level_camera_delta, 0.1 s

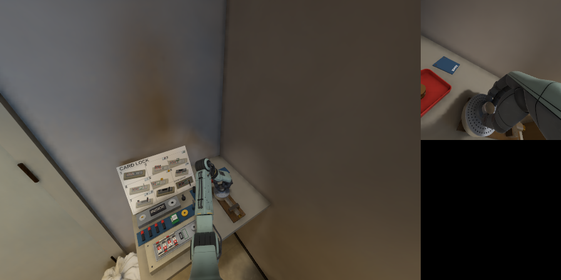R 73 740 593, -1 100 -1, 96 1 29, 29, tips 20 32 149, 31 79 150, 8 81 150, -13 52 68. Base. Camera 1711, 0 54 84, 100 0 0

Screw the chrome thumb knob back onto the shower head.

R501500500501461500509t500495500i500505500m500504500r500497508
